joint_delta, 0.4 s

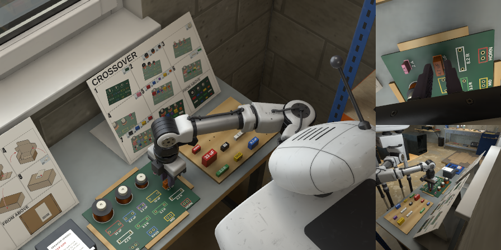R joints 59 90 -85 126 93 -94 151, 628 29 806, 0 0 -100, -99 -11 0, 21. Torso joints 517. Base. Camera -130 546 2180, 50 -39 -77, -61 -79 0

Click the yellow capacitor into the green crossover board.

R564521551471543468413507 T502
